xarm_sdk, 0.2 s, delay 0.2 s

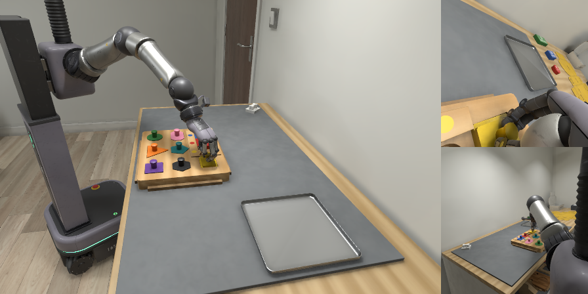R 178 -780 858, 3 -1 -100, -4 -100 1, 11, tips 13 27 104, 20 50 105, 5 50 105, -9 35 50. Base. Camera -240 -1283 1250, 60 64 -48, 75 -67 3
arm.set_servo_cartesian([178.1, -779.6, 858.0, 179.2, -1.9, -2.0])
arm.set_gripper_position(112)
arm.move_thumb(12.9, 26.8, 104.1)
arm.move_index(20.1, 50.4, 104.9)
arm.move_middle(5.3, 49.7, 105.1)
arm.move_ring(-8.6, 35.0, 50.2)
base.move(0.0, 0.0, 0.0)

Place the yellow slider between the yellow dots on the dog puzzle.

arm.set_servo_cartesian([183.0, -771.2, 857.7, 179.4, -1.9, -2.0])
arm.set_gripper_position(0)
arm.move_thumb(13.9, 30.8, 103.1)
arm.move_index(19.6, 47.5, 104.2)
arm.move_middle(5.3, 48.6, 104.5)
arm.move_ring(-8.5, 34.5, 50.0)
base.move(-0.1, -0.1, 0.0)
